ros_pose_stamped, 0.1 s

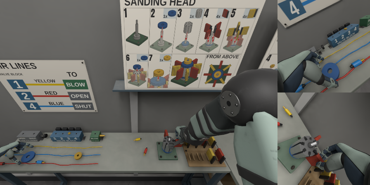R 507 -210 100, 0 -16 -99, 100 5 -1, 11, tips 13 27 105, 21 51 105, 6 50 106, -9 36 46. L 473 588 31, 1 -41 -91, -100 1 -1, 50, tips 12 3 105, 13 -82 106, 5 -36 62, -8 -33 55. Base. Head 0 35. Camera 143 3 653, 82 0 -58, 0 -100 0
right_pose: {position: {x: 0.5069, y: -0.2101, z: 0.1002}, orientation: {x: 0.687, y: 0.722, z: -0.060, w: 0.056}}
right_gripper: {position: 0.0107}
right_thumb: {thumb_x: 0.0129, thumb_y: 0.0273, thumb_z: 0.1050}
right_index: {index_x: 0.0208, index_y: 0.0508, index_z: 0.1053}
right_middle: {middle_x: 0.0061, middle_y: 0.0504, middle_z: 0.1057}
right_ring: {ring_x: -0.0085, ring_y: 0.0360, ring_z: 0.0465}
left_pose: {position: {x: 0.4734, y: 0.5882, z: 0.0310}, orientation: {x: 0.689, y: -0.694, z: 0.151, w: 0.145}}
left_gripper: {position: 0.0498}
left_thumb: {thumb_x: 0.0125, thumb_y: 0.0032, thumb_z: 0.1046}
left_index: {index_x: 0.0131, index_y: -0.0821, index_z: 0.1055}
left_middle: {middle_x: 0.0051, middle_y: -0.0363, middle_z: 0.0620}
left_ring: {ring_x: -0.0082, ring_y: -0.0335, ring_z: 0.0555}
base: {forward: 0.0000, left: 0.0000, turn_left: 0.000}
head: {pan: -0.002, tilt: 0.609}

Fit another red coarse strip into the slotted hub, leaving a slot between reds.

right_pose: {position: {x: 0.5068, y: -0.2101, z: 0.1257}, orientation: {x: 0.689, y: 0.720, z: -0.059, w: 0.054}}
right_gripper: {position: 0.0132}
right_thumb: {thumb_x: 0.0129, thumb_y: 0.0254, thumb_z: 0.1050}
right_index: {index_x: 0.0209, index_y: 0.0527, index_z: 0.1052}
right_middle: {middle_x: 0.0061, middle_y: 0.0523, middle_z: 0.1057}
right_ring: {ring_x: -0.0085, ring_y: 0.0360, ring_z: 0.0464}
left_pose: {position: {x: 0.4731, y: 0.5880, z: 0.0314}, orientation: {x: 0.689, y: -0.694, z: 0.151, w: 0.145}}
left_thumb: {thumb_x: 0.0123, thumb_y: 0.0032, thumb_z: 0.1046}
left_index: {index_x: 0.0131, index_y: -0.0820, index_z: 0.1055}
left_middle: {middle_x: 0.0051, middle_y: -0.0364, middle_z: 0.0615}
left_ring: {ring_x: -0.0082, ring_y: -0.0335, ring_z: 0.0556}
base: {forward: -0.0002, left: 0.0000, turn_left: 0.000}
